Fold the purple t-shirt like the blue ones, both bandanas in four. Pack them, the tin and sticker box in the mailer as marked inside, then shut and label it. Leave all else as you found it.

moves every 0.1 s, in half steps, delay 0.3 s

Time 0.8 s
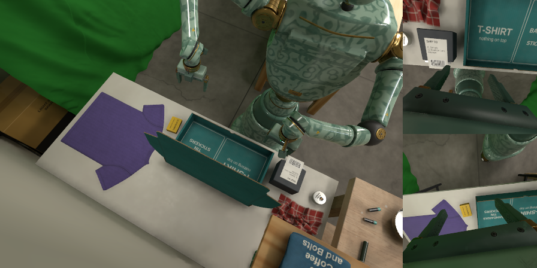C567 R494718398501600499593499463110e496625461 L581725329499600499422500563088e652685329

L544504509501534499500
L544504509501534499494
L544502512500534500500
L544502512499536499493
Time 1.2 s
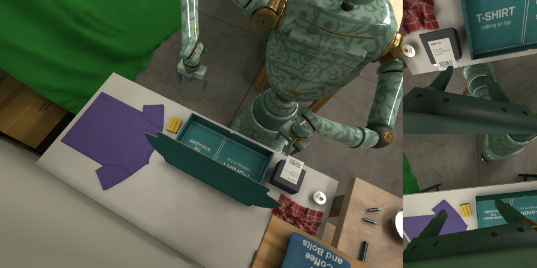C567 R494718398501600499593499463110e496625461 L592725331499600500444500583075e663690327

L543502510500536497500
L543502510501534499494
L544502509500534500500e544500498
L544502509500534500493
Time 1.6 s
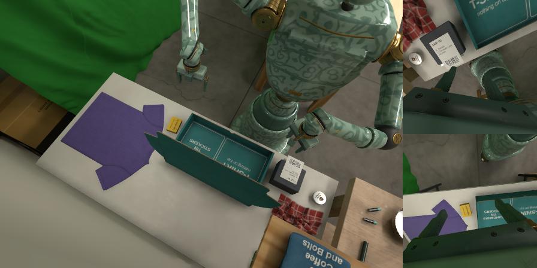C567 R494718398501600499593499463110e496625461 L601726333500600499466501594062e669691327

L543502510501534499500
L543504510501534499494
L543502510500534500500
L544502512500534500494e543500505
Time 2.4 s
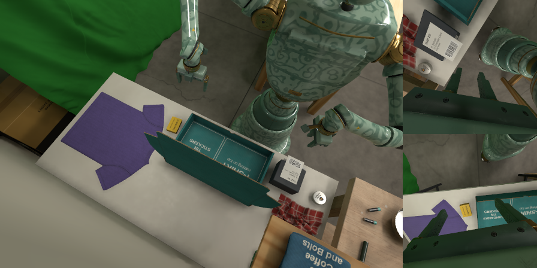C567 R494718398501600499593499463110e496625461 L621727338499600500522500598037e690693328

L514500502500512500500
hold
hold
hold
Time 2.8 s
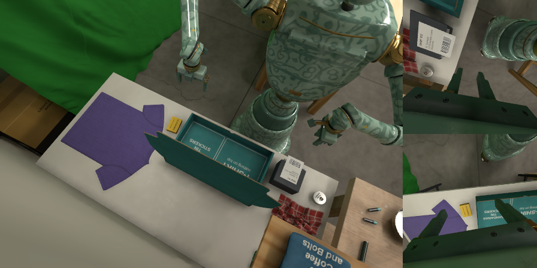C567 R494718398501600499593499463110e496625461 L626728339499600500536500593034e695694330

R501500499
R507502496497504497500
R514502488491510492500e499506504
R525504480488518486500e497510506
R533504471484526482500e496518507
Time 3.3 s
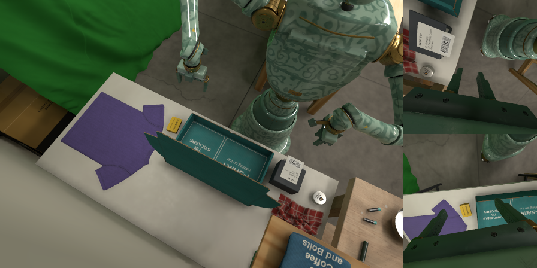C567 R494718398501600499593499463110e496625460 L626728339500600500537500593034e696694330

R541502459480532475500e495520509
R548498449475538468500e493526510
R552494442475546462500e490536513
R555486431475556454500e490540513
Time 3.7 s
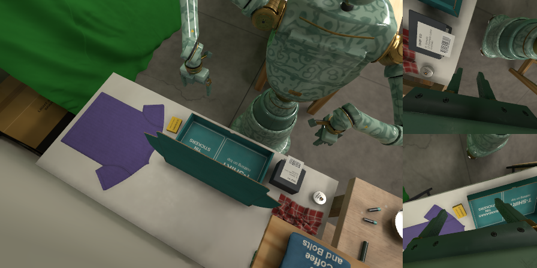C567 R502719391514598485582480447110e495628462 L626728339500600500537500593034e696694330

R556476421473562444500e490544510
R549464414474568437500e490548510
R540452409476572430500e490552507
R530444407478576421500
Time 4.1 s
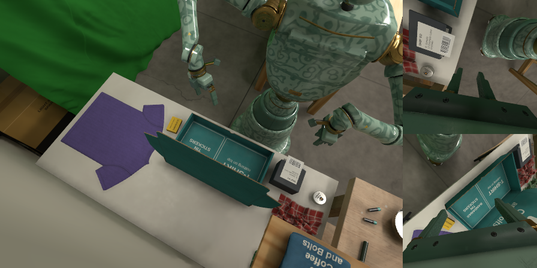C567 R512717379532587462550451429110e494634464 L626728339500600500537500593034e696694330

R516440408485580411500
R499442411488580403500
R484446418492580396500
R471458426499580388500
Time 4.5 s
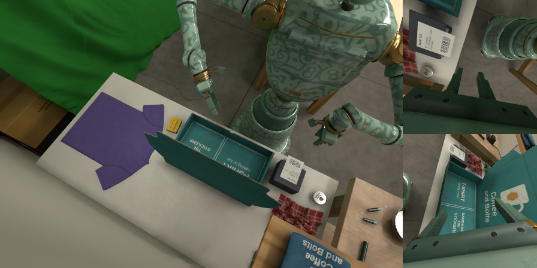C567 R520704357541552425463435434110e491648465 L626728339500600500537500593034e696694330

R464476433503578384500
R463498443509576381500e498570468
R468522453513572379500e499564460
R477542464517570384500e502560455
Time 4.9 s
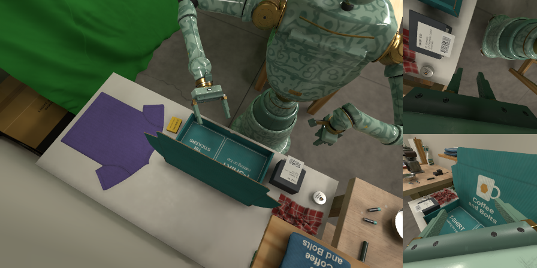C567 R515695342524526406405485472110e490659463 L626728339500600500537500593034e696694330

R485560475523566395500e505558452
R500572486529562406500e507554446
R518580495535558417500e509548442
R538580506539552427500e511542439
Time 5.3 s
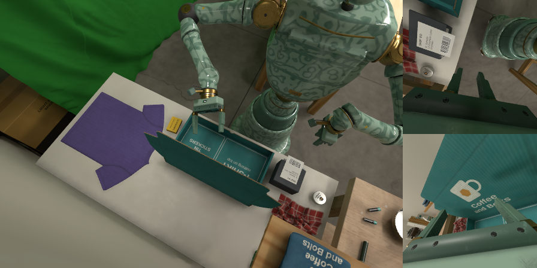C567 R509702333495529404430567524110e490673455 L626728339500600500537500593034e696694330

R556576517542546435500e513538437
R570568525547540445500e514532436
R579556534550532454500
R582540539549526461500
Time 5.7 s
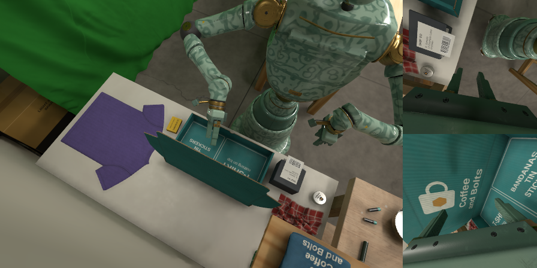C567 R515719332485560422496579561110e492684443 L626728339500600500537500593034e696694330

R580530543547520471500
R575518544545512479500e520516442
R567506542541506486500e523514444
R560498541535504492500e521508449
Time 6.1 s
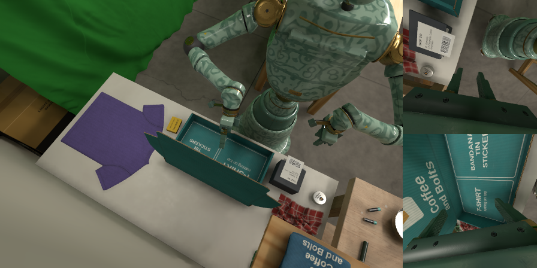C567 R534731341497590456537542583110e496690426 L626728339500600500537500593034e696694330

R552494536531500496500e519502451
R543490530528498499500e519500454
R533488526523496502500e519500460
R527488521517494502500e515500467
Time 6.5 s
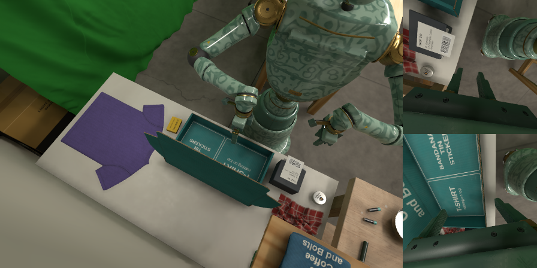C567 R547732349503598479542518589110e500692417 L626728339500600500537500593034e696694330

R523488516514494502500e513498471
R517490514511496503500e511496477
R513492510509496503500e508498483
R509494505e505500489
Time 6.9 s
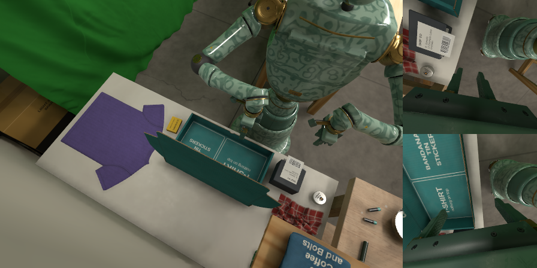C567 R554729354501600496539503592110e504692407 L626728339500600500537500593034e696694330

Re504500496
R501498501
hold
hold
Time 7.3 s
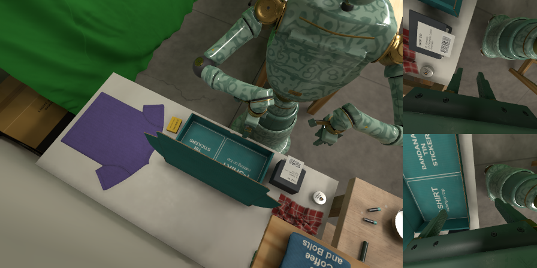C567 R556728355500600500537500593110e506692404 L626728339500600500537500593034e696694330

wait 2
B500497500
B501492499
B502486499
B503481498
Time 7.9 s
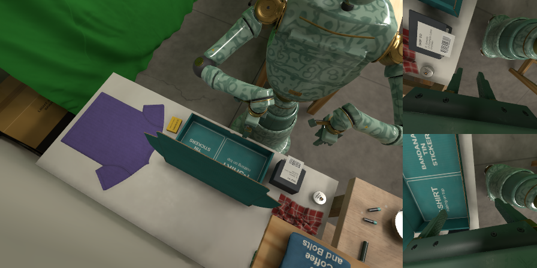C567 R556728355500600500537500593110e506692404 L626728339500600500537500593034e696694330

B503476498
B503471498
B504467497
B504463496
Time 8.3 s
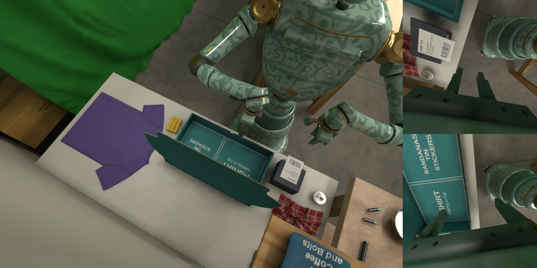C567 R551728357500600500537500593110e500692406 L621728340500600500537500593034e690694331

B505459496
B506454497
B506450496
B506448495
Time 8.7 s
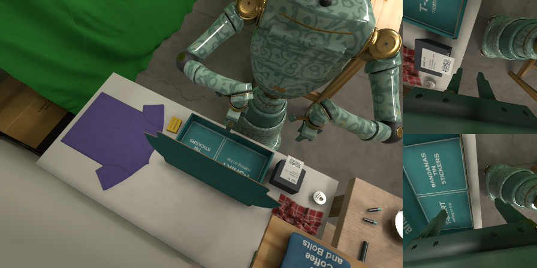C567 R536728362500600500538500592110e486692411 L606728344500600500538500593034e675694335

B506445495
B507442496
B507440495
B507438494
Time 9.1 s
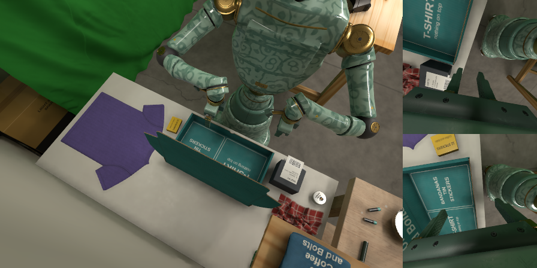C567 R514728368500600500539500592110e464692418 L583728350500600500539500592034e653694340

B508436494
B508435495
B508435495
B508434495
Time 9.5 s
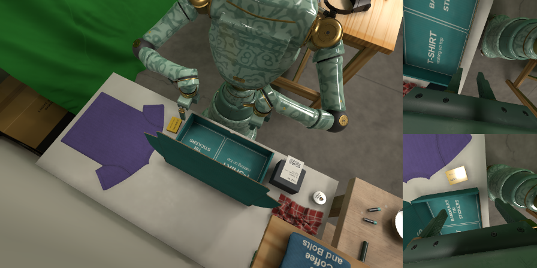C567 R487728377500600500541500591110e438692428 L556728357500600500540500591034e625694346

B507434494
B507435494
B508436494
B508437495
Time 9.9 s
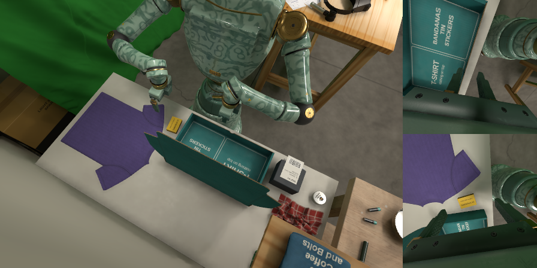C567 R454728388500600500542500591110e403692442 L523728367500600500542500591034e588694356

B507439495
B507442495
B507444495
B506447496
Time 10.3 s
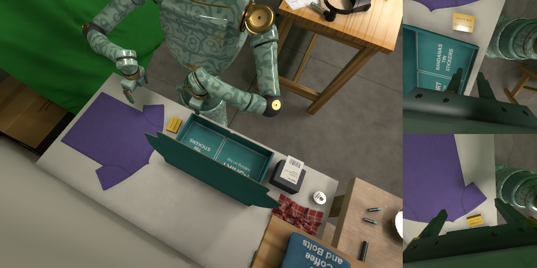C567 R429728397500600500544500590110e382692450 L498728375500600500543500590034e566694362

B506450496
B505453496
B505457496
B505461496
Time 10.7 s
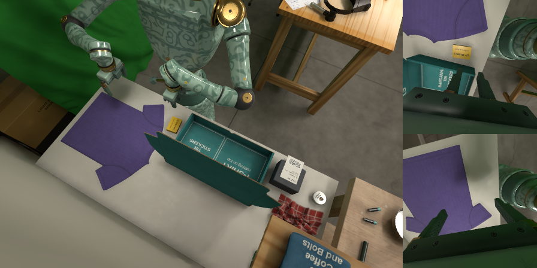C567 R404728407500600500545500589110e358692460 L472728384500600500545500589034e541694369

B504465497
B503470498
B503476498
B503480498
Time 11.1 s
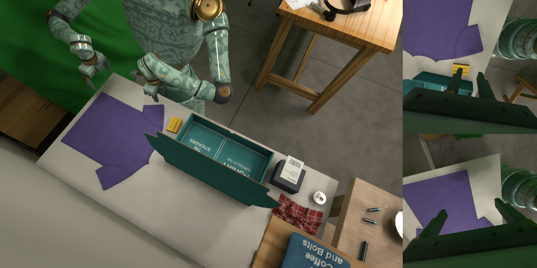C567 R385728414500600500546500589110e340692468 L453728391500600500546500589034e521694375

B502485499
B501490499
hold
hold
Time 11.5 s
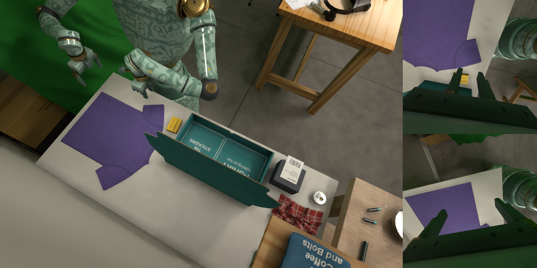C567 R374728419500600500547500588110e329692473 L442728395500600500546500589034e510694379

L503500500
hold
hold
hold
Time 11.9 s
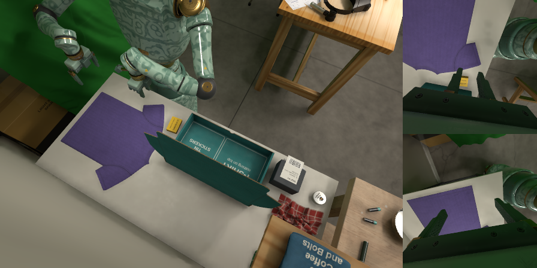C567 R371728420500600500547500588110e326692474 L439728396500600500547500588034e507694379

hold
hold
R500506500e491488497 L500506500e503486489
R500518500e477476492 L499518501e506470473
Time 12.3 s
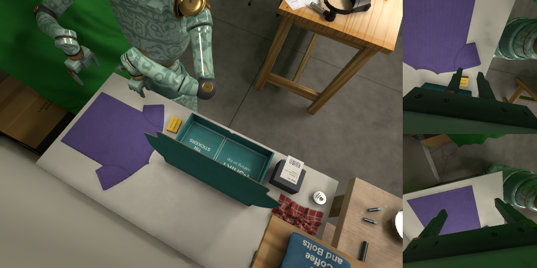C567 R371728420500600500547500588110e326692474 L439728396500600500547500588034e507694379

R500534500e471480489 L500534500e505472466
R500546500501500499500e474496489 L500546500e502488469
R500554500e480508489 L500552500e499502475
R499546501e484514490 L500546500e498510479
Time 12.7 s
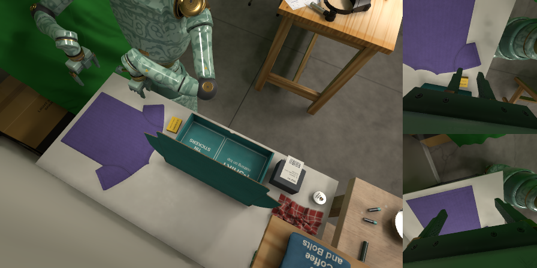C567 R372730420500600500547500588110e324690473 L439730396500600500547500588034e508691377

R499540501e487518490 L500540500503500500500e497512480
R501536501e487520488 L501536501e495514482
R501538501e487520488 L500536500500500500500e494516480
R500538500e487518488 L500538500e491516480
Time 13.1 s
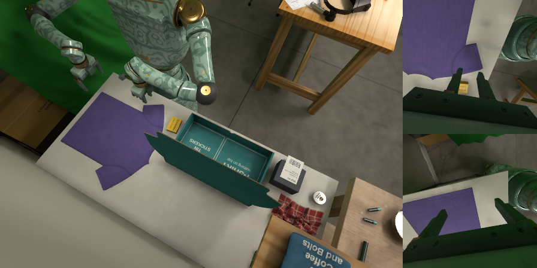C567 R371741420500600500547500588110e320691471 L439741396500600500547500588034e508691371

R500534500e488514486 L500534503e491510480
R501522501e487506485 L500522503e491500480
R501508501499500501500e491494489 L501508501499500501500e494488486
hold
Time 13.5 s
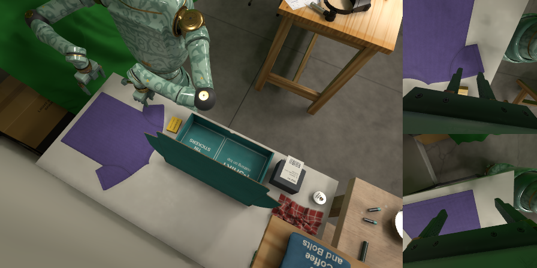C567 R371750420500600500547500588110e317695468 L439750395500600501547499588034e506694367

R501496501
hold
hold
R500508500501500499489 L499506504
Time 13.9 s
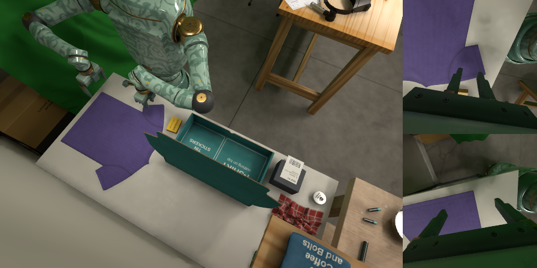C567 R371753420500600499547501588110e315695466 L439753395499600500547500589034e505693364

R499514499500500500465 L500512508
R497520497500500500500 L502520513
R497526497500500500474 L502528516
R499532499 L502532516501502499500
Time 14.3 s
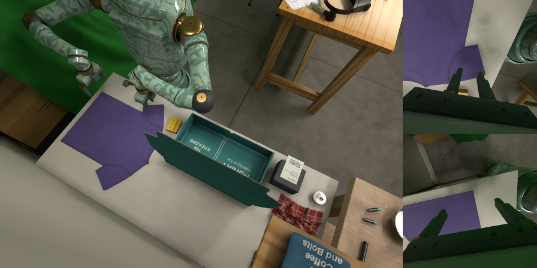C567 R371753420500600500547500588105e315695466 L439753396499600500547500589034e505693364

R500534497500502500481 L500532514
R499534499 L500532511
R500534500 L502534507
R501534501 L502534504
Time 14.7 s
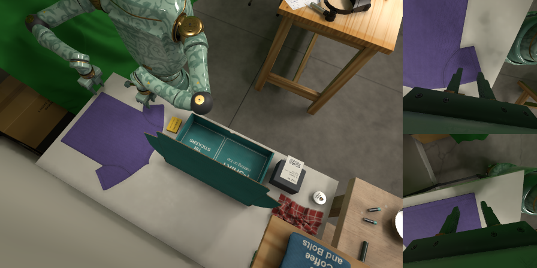C567 R371759419500600500547500588049e316699466 L439759399500600500547500588034e503698364

R500530500 L500532503
R499524501 L500526503
R500516503 L501516501
R501508501 L500506500
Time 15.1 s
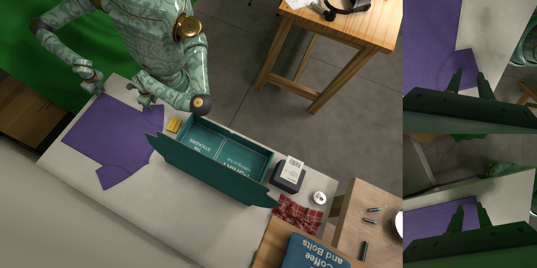C567 R371768419500600500548500588030e317705467 L439768401500600501547499588034e503704366

L500502500
hold
hold
hold
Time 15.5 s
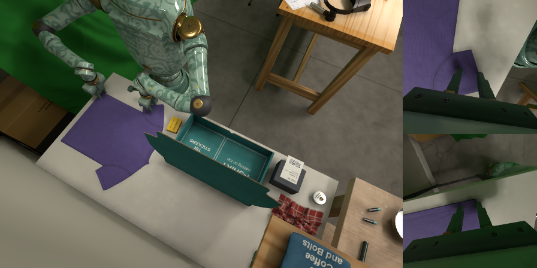C567 R371771419500600500548500588030e318706467 L439771401500600501547499588034e503706367

R500502500 L501502501
R500504500 L501504501
R500504500 L501504501
R500504503 L500504500
R500504503 L500504500
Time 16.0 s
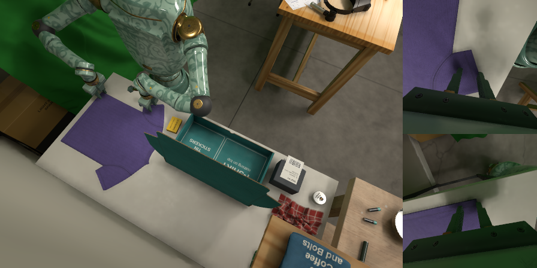C567 R371771419500600500548500588030e318707467 L439771401500600501547499588034e503706367

L500504500
R500506500 L500506500
hold
R500504503 L500504500
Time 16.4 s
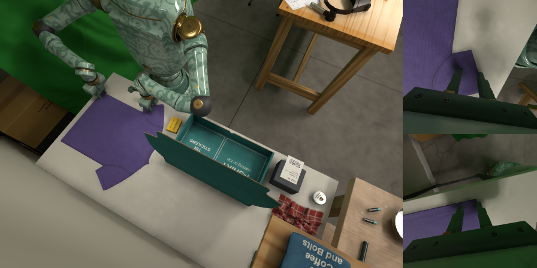C567 R371772419500600500548500588030e318707468 L439772401500600501547499588034e503707367

hold
hold
hold
hold
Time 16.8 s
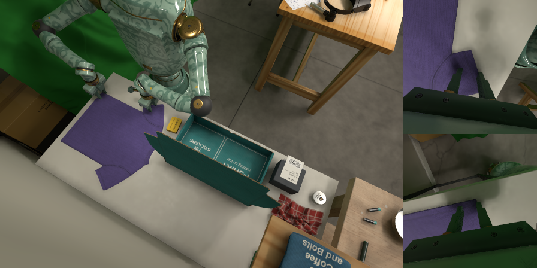C567 R371772419500600499548501588030e318707468 L439772401500600501547500588034e503707367

R500504500501500499497 L500504500499500499497
L499504499499500499497
R500506500501500499497 L500504497500500500496
R499506499 L498504496
R499504499503500500497 L498504496500500500496
hold
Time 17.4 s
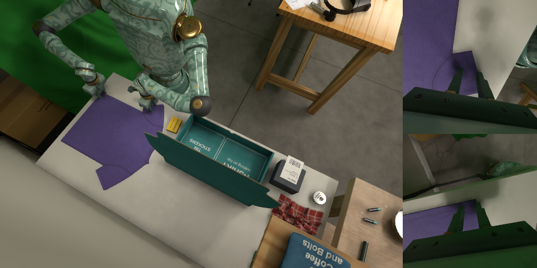C567 R371772418500600500548500588027e318707468 L439772401501600500547500588031e503707367

R499504499500500500497 L498504496500500500497
hold
R499506499500500500497 L498504496500500500497
R497506497
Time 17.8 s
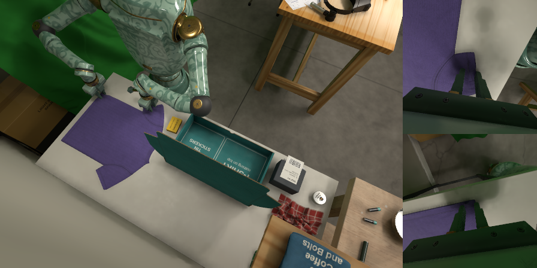C567 R371772418500600500548499588021e318707467 L439772400500600500547499588023e503707367

R497504497501500499497 L498504496500500500496
hold
R499504499500500500497 L498504496500500500497
R499506499 L498504496
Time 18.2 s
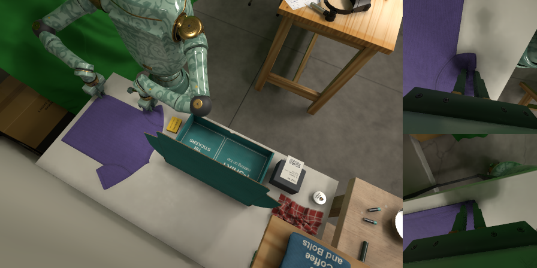C567 R370772418500600500547500588015e318707467 L439772400500600501548499588018e503707367

R499506499500500500497 L498504496500500500497
R498504496
R498504496500500500504 L498504496497498500497
hold
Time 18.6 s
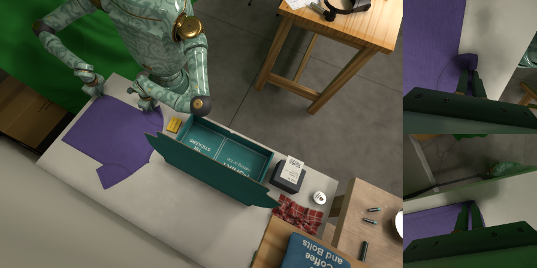C567 R370772417501600500547500588009e318707467 L438772399500600501548499588011e503707367

R499506499500500500495 L498504496500500500500
R497504497
L498504496
hold
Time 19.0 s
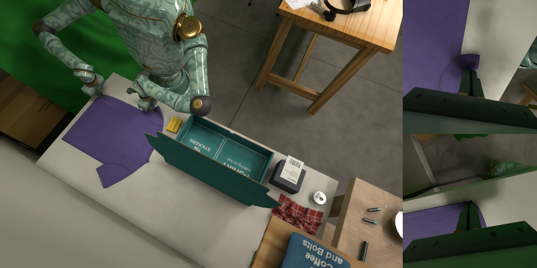C567 R370772417501600500547500588003e318707467 L438772398500600500547500588004e503706367

hold
L500504500
hold
hold
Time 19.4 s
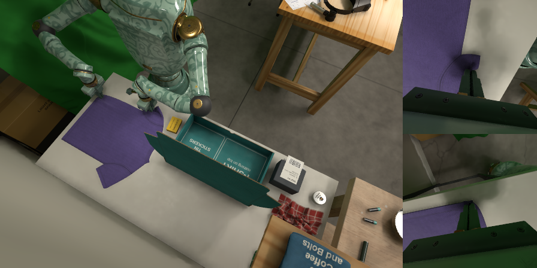C567 R369772416501600500547500588001e318707467 L438772398500600500547500588004e503706367

hold
L499498499
R499500499503500500500 L497492494501500499500
R497496497504500498500 L496482493504500498500
R498494496504500498500 L494474492504500498500
R498490496504500498500 L493470487504500498500
R498488496504500498500 L493472487504500498500
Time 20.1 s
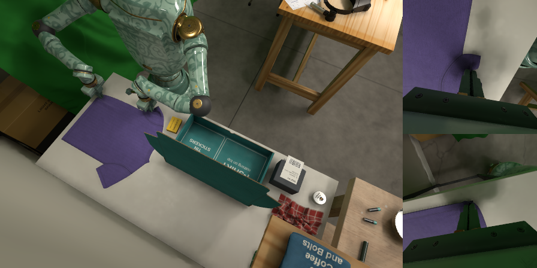C567 R369771416501600501547499588001e318706467 L438771397501600501547499588004e502706366

R497488494504500498500 L493472485504500498500
R497490494504500498500 L491474483504500498500
R497490494503500497500 L490474482504500498500
R497490494503500497500 L488476480503500497500
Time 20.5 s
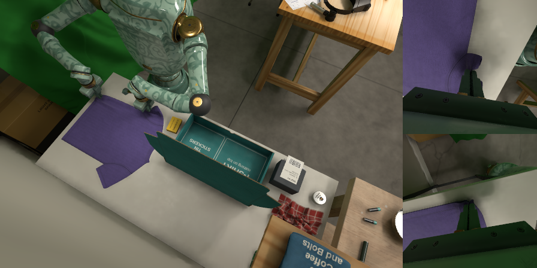C567 R369769415502600504547495588001e318705465 L436765394502600504547495588004e502701365

R497490494504500498500 L488478478504502496500
R496492493504500498500 L488478478
R496494493504500498500 L488482478504500498500
R496492493504500498500 L487484476504500498500
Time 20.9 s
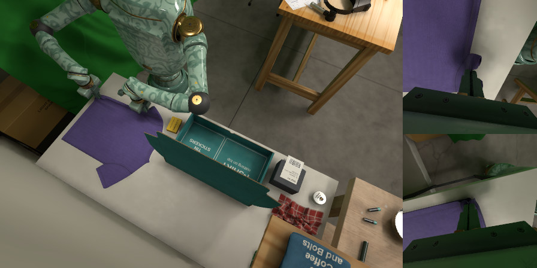C567 R368767414504600507547492588001e318703464 L434759390504600507547492588004e501697364

R496492493503500497500 L487486473504500498500
R496494493503500497500 L487486473504500498500
R496494493504500498500 L485488475504500498500
R497494492504500498500 L485490472503500497500
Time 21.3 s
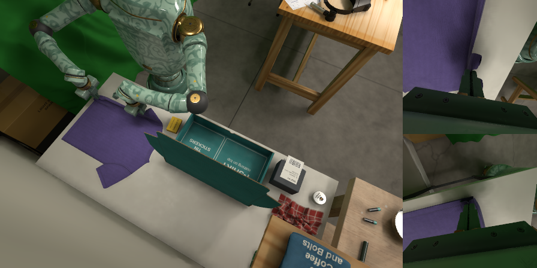C567 R367765412505599510547488587001e318702462 L430755384506599511547488587004e498693363

R494498492504500498500 L485494472503500497500
R494498492504500498500 L487496473504500498500
R496498490504500498500 L487500473
R497498492503500497500 L485502472503500497500
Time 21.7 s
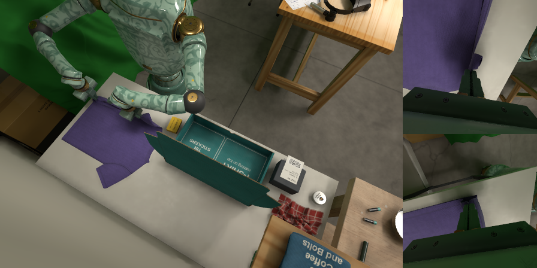C567 R366765410507599513547485587001e319701461 L427753378507599513547485587004e496692363

R496500493503500497500 L485504472503500497500
R494500492504500498500 L484504474504500498500
R496498493506500497500 L485506472504500498500
R496500493 L487508473504500498500
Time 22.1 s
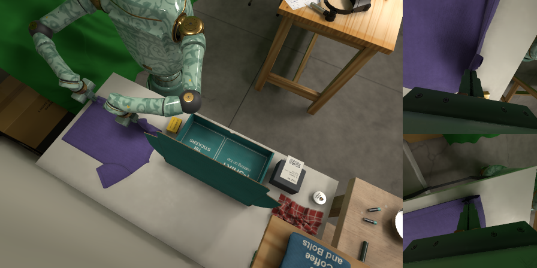C567 R365764408508598516547482587001e320701459 L424753372509598516547482586004e492692363

R496502493504500498500 L488510475
R496502493504500498500 L487514476503500497500
R496504493504500498500 L487518476503500497500
R496506493503500497500 L488520478504500498500
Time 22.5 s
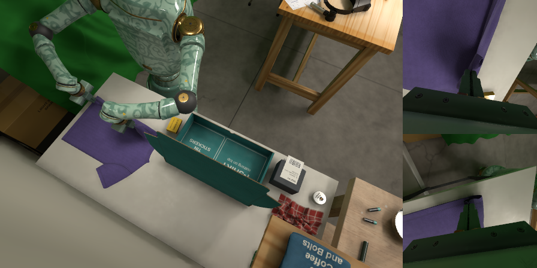C567 R364765406510597520546478586001e321701457 L420755365510598520547478586004e487694363

R497506494503500497500 L490520479504500498500
R497504494504500498500 L490522482504500498500
R497506494506500497500 L491524483503500497500
R497506494506500497500 L493526485503500497500
